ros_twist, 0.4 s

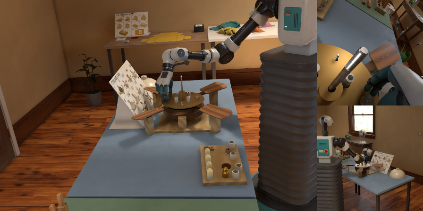R 532 -413 890, -1 1 -100, 91 42 0, 33, tips 15 23 124, 24 71 125, 6 70 126, -10 40 66, -21 39 59. Base. Camera 1526 898 1524, -53 -76 -38, -79 61 -9

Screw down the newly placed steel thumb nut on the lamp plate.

twist: {linear: {x: 0.009, y: 0.006, z: -0.002}, angular: {x: -0.04, y: -0.02, z: 0.60}}
gripper: {position: 0.033}
thumb: {thumb_x: 0.000, thumb_y: 0.000, thumb_z: 0.000}
index: {index_x: 0.000, index_y: 0.000, index_z: 0.000}
middle: {middle_x: 0.000, middle_y: 0.000, middle_z: 0.000}
ring: {ring_x: 0.000, ring_y: 0.000, ring_z: 0.000}
little: {little_x: 0.000, little_y: 0.000, little_z: 0.000}
cmd_vel: {linear: {x: 0.000, y: 0.000}, angular: {z: 0.000}}
